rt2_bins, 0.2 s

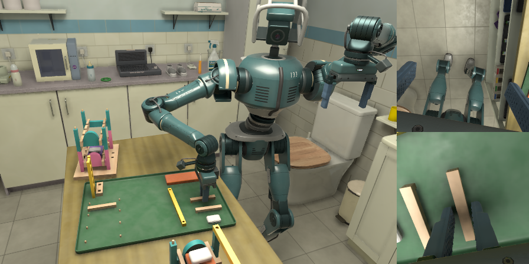R 407 -327 26, 0 0 -100, -99 -15 0, 22. L 477 62 406, 0 0 -100, 0 -100 0, 110. Base. Camera 1202 -458 691, -88 11 -45, 11 99 4

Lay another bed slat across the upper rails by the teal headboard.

0 128 128 123 128 128 128 203 128 128 128 128 128 128 0 128 128 128
